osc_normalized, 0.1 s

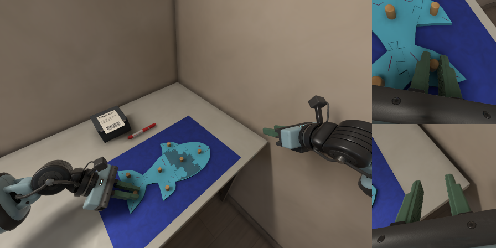R 538 -283 137, 74 20 -64, 26 -97 0, 32. L 378 159 24, 4 -77 -63, -100 -6 0, 13. Base. Head 0 46. Camera 203 0 509, 70 0 -72, 0 -100 0

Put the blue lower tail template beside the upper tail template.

[0.000, 0.000, 0.000, 0.000, 0.000, 0.000, 0.41, -0.002, -0.001, 0.006, -0.003, -0.003, 0.002, 0.43, 0.000, 0.000, 0.000, 0.000, 0.000]
